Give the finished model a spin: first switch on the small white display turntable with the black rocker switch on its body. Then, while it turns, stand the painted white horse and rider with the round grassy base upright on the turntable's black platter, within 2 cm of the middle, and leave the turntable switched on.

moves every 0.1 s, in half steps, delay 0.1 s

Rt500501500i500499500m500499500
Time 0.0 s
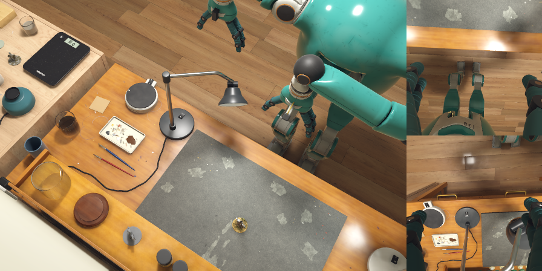C562 R518723456500600501584500446126t500425646i512574647m488574647e505699520 L568737390500600499416500554126t500575645i512426647m488426647e634696360

R486502497502498496500t500509500i500491500m500491500
R465504493504496488500t500512500i500488500m500488500
R438510492506494480500t500511500i500489500m500489500
R416518492508492477500t500508499i500490499m500490499
R401532495505492473500t500507500i500489500m500489500
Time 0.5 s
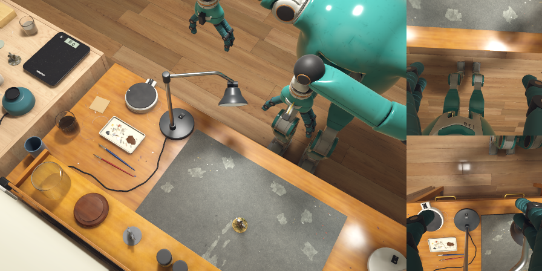C562 R508725455511599505586493449107t500437646i512561647m488561647e506698520 L568737390500600499416500554126t500575645i512426647m488426647e634696360

R395546501503492472500t500506500i500489500m500489500
R396560508498494474500t500506500i500490500m500490500
R399570514492498477500t500507500i500496500m500496500
R407580521484504483500t500508500i500496500m500496500
R417586524480510487500t500501500i500499500m500499500
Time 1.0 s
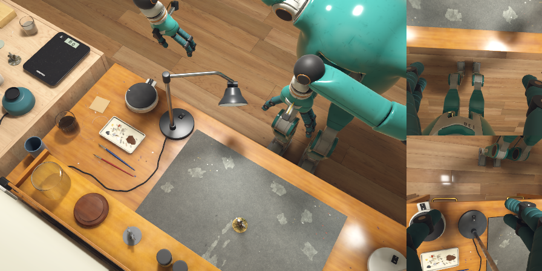C562 R482740457536593504583470453084t500447646i512548647m488548647e508688513 L568737390500600499416500554126t500575645i512426647m488426647e634696360

R425592526476516490500t500506501i500490500m500490500
R431598527470522493500t500501500i500499500m500499500
R443594526468526496500t500502500i500498500m500498500
R456586524468530501500t500502499i500503500m500503500
R466570516471530503500
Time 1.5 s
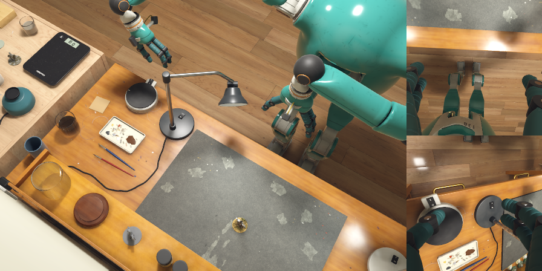C562 R465764464541587474571451449076t500451646i512544647m488544647e505696512 L567737390500600499416500554126t500575645i512426647m488426647e634696360

R476554512477526506500
R485540508482520504500
R489530503486516504500
R495518502492510502500
R497508501
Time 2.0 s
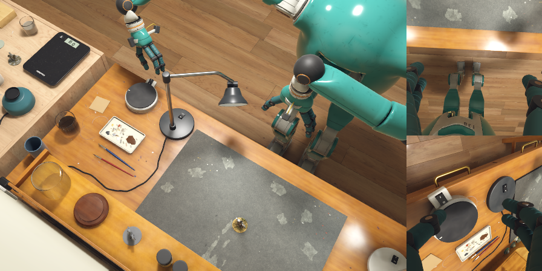C562 R460777465531581451562444445075t500453645i512546647m488546647e505707525 L568737390500600499416500554126t500575645i512426647m488426647e634696360

hold
hold
R500500500
R507512495
R515524490e502498501
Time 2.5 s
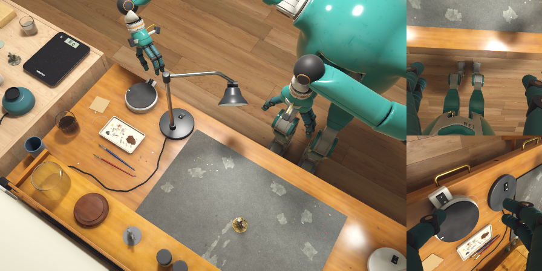C562 R460777465531581450561443445075t500453645i512546647m488546647e505708526 L568737390500600499416500554126t500575645i512426647m488426647e634696360

R515532490e501498498
R512536490e499496493
R508532493499502502500e498504499
R504528497e497516505
R501524503e497520505
